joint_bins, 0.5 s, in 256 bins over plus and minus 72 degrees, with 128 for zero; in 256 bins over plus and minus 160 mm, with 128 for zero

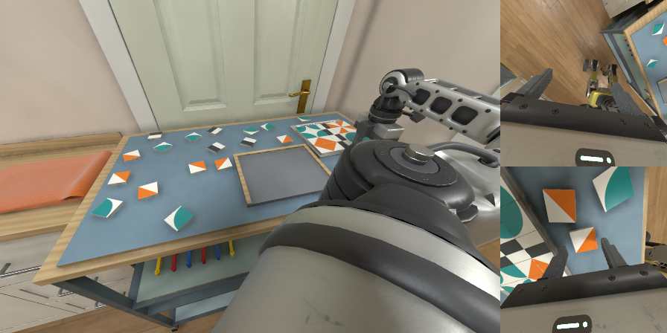R joints 92 140 -86 104 -91 95 -81, 54 -614 52, 0 0 -100, -71 71 0, 63. L joints -8 146 36 74 144 -115 21, 344 299 419, 0 0 -100, 0 -100 0, 110. Torso joints 388. Base. Head -54 41. Camera 90 -68 370, 45 -61 -65, -81 -59 0

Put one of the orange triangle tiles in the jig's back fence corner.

129 129 124 128 126 125 127 145 128 128 128 128 128 128 128 255 128 128 128 128 128 128
